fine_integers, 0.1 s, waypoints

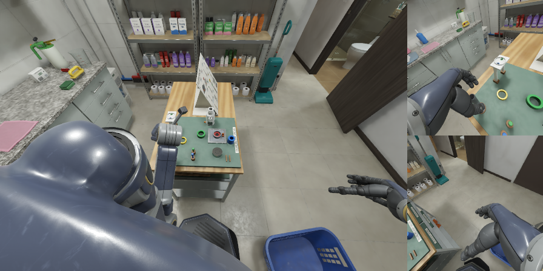R 436 -262 301, 17 57 -80, 79 -57 -23, 96, tips 15 -12 123, 21 106 124, 4 106 125, -13 107 122, -28 104 102. L 339 372 212, 35 3 -94, 2 -100 -2, 48, tips 15 -16 124, 24 -78 125, 6 -78 125, -10 -40 66, -21 -39 59. Head 32 53. Camera 101 32 726, 50 32 -80, 53 -85 -1
43593,-26166,30074,-23633,-11049,-5728,9600,1494,-1201,12307,2111,10563,12424,395,10632,12533,-1255,10667,12163,-2815,10435,10223,33928,37184,21150,-30677,-257,-5569,4769,1503,-1555,12424,2389,-7820,12503,620,-7826,12530,-1001,-4028,6582,-2142,-3936,5926,5578,9290

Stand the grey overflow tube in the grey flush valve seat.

43591,-26149,30071,-23646,-11024,-5735,9600,1492,-1200,12307,2112,10562,12425,393,10631,12533,-1256,10666,12164,-2816,10434,10224,31677,38510,19790,-30586,-1238,-5704,4721,1511,-1561,12430,2395,-7837,12504,596,-7835,12519,-983,-4051,6657,-2121,-3936,5931,5541,9290
